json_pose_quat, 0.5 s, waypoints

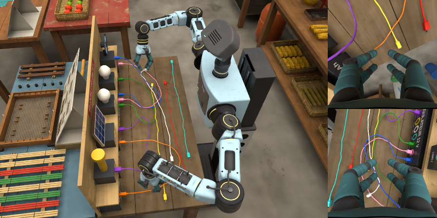R 380 -336 188, 5 44 -90, 96 21 15, 22, tips 18 -19 131, 19 19 131, -19 19 131, -19 -19 131. L 385 340 115, 0 0 -100, -86 50 0, 21, tips 19 19 131, 19 -19 131, -19 -19 131, -19 19 131. Base. Camera 373 789 1229, -6 -61 -79, -100 10 0
{"right": {"position": [0.380, -0.336, 0.188], "rotation": [0.119, -0.597, -0.770, -0.193], "gripper": 0.022, "thumb": [0.018, -0.019, 0.131], "index": [0.019, 0.019, 0.131], "middle": [-0.019, 0.019, 0.131], "ring": [-0.019, -0.019, 0.131]}, "left": {"position": [0.385, 0.340, 0.115], "rotation": [0.001, 0.498, -0.867, 0.002], "gripper": 0.021, "thumb": [0.019, 0.019, 0.131], "index": [0.019, -0.019, 0.131], "middle": [-0.019, -0.019, 0.131], "ring": [-0.019, 0.019, 0.131]}, "base": [0.000, 0.000, 0.000]}

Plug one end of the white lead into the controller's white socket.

{"right": {"position": [0.356, -0.485, 0.137], "rotation": [0.146, -0.757, -0.590, -0.240], "thumb": [0.019, -0.019, 0.131], "middle": [-0.019, 0.020, 0.131]}, "left": {"position": [0.343, 0.340, 0.094], "rotation": [0.002, 0.636, -0.772, -0.001], "gripper": 0.022}}
